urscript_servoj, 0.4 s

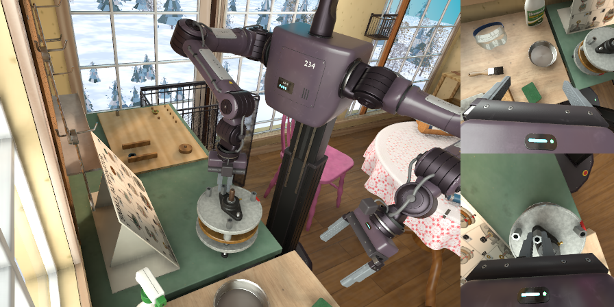R joints 101 11 -111 97 -70 8 132, 435 0 172, 0 0 -100, -69 73 0, 16. L joints 132 93 -131 106 -60 12 67, 492 393 259, 44 -36 -83, -64 -77 0, 110. Torso joints 862. Base. Camera 1032 480 836, -64 -51 -57, -67 73 11
servoj([1.7596, 0.1926, -1.9441, 1.6902, -1.2148, 0.1433, 2.3005]) # right
rq_move(218) # right
servoj([2.3018, 1.6255, -2.2886, 1.8531, -1.0420, 0.2162, 1.1689]) # left
rq_move(0) # left
set_torso([0.862])
set_base([0.000, 0.000, 0.0000])

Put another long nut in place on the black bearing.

servoj([1.7437, 0.1949, -1.9325, 1.6862, -1.2259, 0.1312, 2.4941]) # right
rq_move(195) # right
servoj([2.3007, 1.6262, -2.2898, 1.8522, -1.0406, 0.2163, 1.1673]) # left
set_base([0.000, 0.000, 0.0002])
